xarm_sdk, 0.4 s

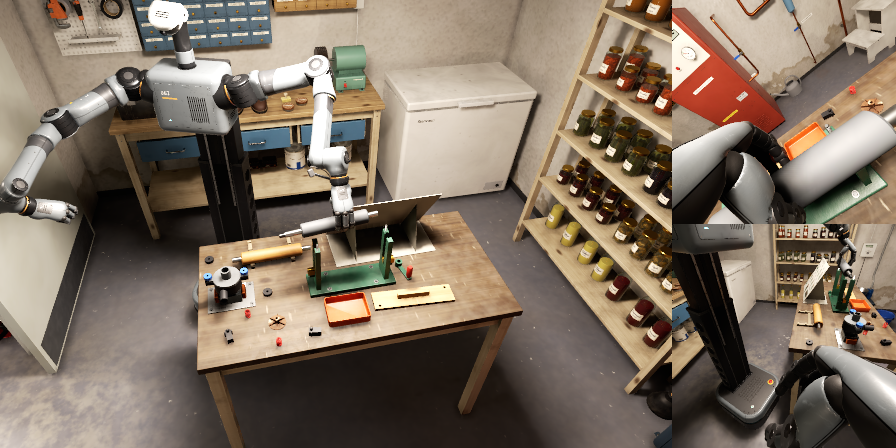R 533 -324 279, -50 -24 -83, -22 97 -14, 19, tips 17 22 123, 26 71 125, 6 44 75, -13 40 66. L 428 623 284, -15 -4 -99, -90 -40 15, 43, tips 17 -16 124, 26 -75 125, 6 -75 125, -15 -75 121. Base. Camera 1564 770 1288, -74 -10 -66, -14 99 1
right.set_servo_cartesian([533.1, -324.4, 279.1, -170.3, -32.6, -172.6])
right.set_gripper_position(170)
right.move_thumb(16.9, 21.6, 123.1)
right.move_index(25.7, 71.0, 125.3)
right.move_middle(5.6, 43.6, 74.9)
right.move_ring(-13.1, 40.0, 66.2)
left.set_servo_cartesian([427.8, 622.7, 284.0, 171.2, 1.3, -66.4])
left.set_gripper_position(379)
left.move_thumb(16.8, -15.5, 123.8)
left.move_index(26.0, -74.5, 124.6)
left.move_middle(5.6, -75.1, 125.1)
left.move_ring(-15.1, -75.1, 121.2)
base.move(0.0, 0.0, 0.0)

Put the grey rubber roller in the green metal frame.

right.set_servo_cartesian([531.9, -325.6, 279.5, -170.4, -32.6, -172.6])
right.set_gripper_position(171)
right.move_thumb(16.8, 21.6, 123.1)
right.move_index(25.9, 70.9, 125.3)
right.move_middle(5.6, 43.6, 75.0)
right.move_ring(-13.2, 40.0, 66.3)
left.set_servo_cartesian([428.8, 683.7, 265.7, 171.5, 1.4, -66.3])
left.set_gripper_position(248)
left.move_thumb(21.9, -63.6, 104.7)
left.move_index(24.1, -46.7, 115.5)
left.move_middle(5.6, -56.5, 118.8)
left.move_ring(-15.2, -67.7, 120.2)
